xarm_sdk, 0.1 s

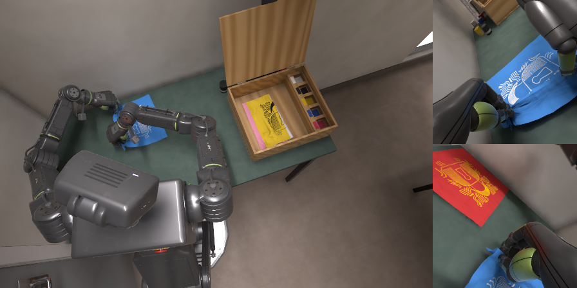R 396 166 59, 1 0 -100, -24 97 0, 0, tips 18 48 120, 22 59 125, 5 38 120, -12 48 122, -28 49 109. L 558 205 55, -1 0 -100, -21 98 0, 0, tips 13 -52 123, 22 -48 125, 2 -48 126, -12 -47 121, -28 -49 109. Base. Camera -58 -232 1194, 32 -1 -95, -12 -99 -3
right.set_servo_cartesian([396.0, 166.4, 59.3, -180.0, 0.8, -165.8])
right.set_gripper_position(0)
right.move_thumb(17.8, 48.0, 119.8)
right.move_index(21.5, 59.3, 124.7)
right.move_middle(5.0, 38.0, 120.2)
right.move_ring(-12.2, 47.6, 121.8)
right.move_little(-27.9, 49.3, 108.9)
left.set_servo_cartesian([557.6, 204.9, 55.0, 179.9, -0.4, -167.9])
left.set_gripper_position(0)
left.move_thumb(12.9, -51.9, 122.5)
left.move_index(22.2, -48.5, 125.1)
left.move_middle(1.9, -48.3, 125.6)
left.move_ring(-12.5, -47.1, 121.4)
left.move_little(-28.0, -49.4, 109.2)
base.move(0.0, 0.0, 0.0)

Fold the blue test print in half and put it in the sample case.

right.set_servo_cartesian([396.5, 165.2, 62.0, -180.0, 0.7, -165.9])
right.move_thumb(19.3, 67.6, 108.7)
right.move_index(20.1, 42.0, 117.6)
right.move_middle(5.2, 38.3, 120.3)
right.move_ring(-12.2, 47.9, 121.8)
right.move_little(-27.8, 49.3, 108.9)
left.set_servo_cartesian([558.2, 203.6, 58.5, 180.0, -0.5, -167.9])
left.move_thumb(19.4, -81.1, 105.0)
left.move_index(18.1, -29.1, 115.4)
left.move_middle(4.9, -38.6, 119.9)
left.move_ring(-12.5, -47.2, 121.4)
left.move_little(-27.9, -49.3, 109.2)
